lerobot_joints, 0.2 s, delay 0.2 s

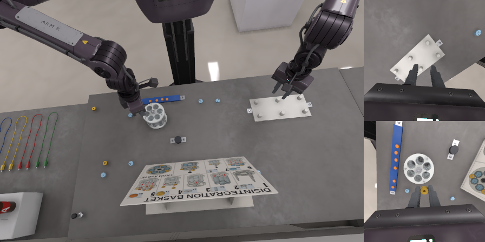R joints 112 49 -127 121 -65 2 -127, 397 -208 160, 0 0 -100, 97 26 0, 19. L joints 112 67 -127 111 -71 1 -99, 421 337 156, 0 0 -100, -77 -63 0, 30. Torso joints 817. Base. Camera 746 -42 790, -40 -2 -92, 14 99 -9
{"right_j1.pos": 111.7, "right_j2.pos": 48.7, "right_j3.pos": -127.2, "right_j4.pos": 120.9, "right_j5.pos": -65.0, "right_j6.pos": 1.8, "right_j7.pos": -127.1, "right_grip.pos": 17, "left_j1.pos": 111.5, "left_j2.pos": 67.1, "left_j3.pos": -127.3, "left_j4.pos": 110.7, "left_j5.pos": -70.8, "left_j6.pos": 1.5, "left_j7.pos": -99.4, "left_grip.pos": 27, "t1.pos": 816.6, "forward.pos": 0.0, "left.pos": 0.0, "turn_left.pos": 0.0}

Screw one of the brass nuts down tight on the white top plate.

{"right_j1.pos": 107.2, "right_j2.pos": 48.9, "right_j3.pos": -126.1, "right_j4.pos": 119.2, "right_j5.pos": -64.3, "right_j6.pos": -1.1, "right_j7.pos": -128.7, "right_grip.pos": 12, "left_j1.pos": 111.5, "left_j2.pos": 67.1, "left_j3.pos": -127.3, "left_j4.pos": 110.7, "left_j5.pos": -70.7, "left_j6.pos": 1.4, "left_j7.pos": -99.4, "left_grip.pos": 27, "t1.pos": 817.2, "forward.pos": 0.1, "left.pos": -0.1, "turn_left.pos": 0.0}
